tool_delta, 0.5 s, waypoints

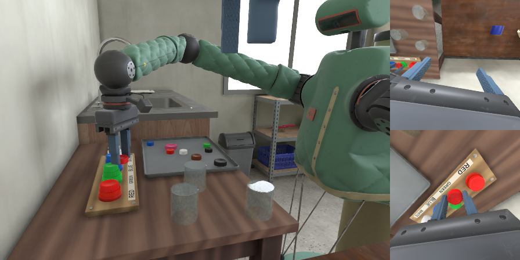R -182 210 569, 0 100 0, -28 0 -96, 35. L 46 -33 257, 0 100 0, 6 0 -100, 110. Camera 301, 0 24 97, 100 -1 0

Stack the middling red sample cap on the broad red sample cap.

R506561520500500500494 L500499500
